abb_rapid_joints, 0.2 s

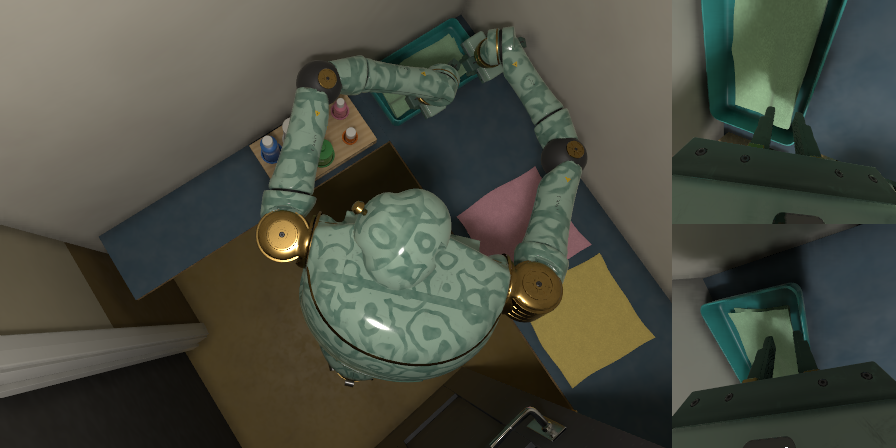R joints 86 14 -82 56 -127 85 -120, 653 -82 73, 18 18 -97, -67 -70 -25, 26. L joints 105 6 -115 83 112 -89 61, 532 37 73, 18 19 -97, -67 -69 -26, 26. Torso joints 286. Base. Camera -47 118 1472, 15 3 -99, 22 -97 1
T_ROB_R: MoveAbsJ [86.4,13.9,-82.3,55.8,-126.8,85.5,-119.6], vmax, fine, tool0;
T_ROB_R: g_MoveTo 26.0;
T_ROB_L: MoveAbsJ [105.0,5.7,-114.6,82.7,111.8,-89.4,60.7], vmax, fine, tool0;
T_ROB_L: g_MoveTo 26.2;
Set_torso [286.2];
Set_base [0.0,0.0,0.0];

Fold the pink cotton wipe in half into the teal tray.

T_ROB_R: MoveAbsJ [89.1,15.2,-83.1,58.3,-126.1,89.1,-119.7], vmax, fine, tool0;
T_ROB_R: g_MoveTo 29.0;
T_ROB_L: MoveAbsJ [107.6,6.0,-113.3,83.9,115.8,-91.3,61.3], vmax, fine, tool0;
T_ROB_L: g_MoveTo 29.2;
Set_base [0.1,0.1,0.0];
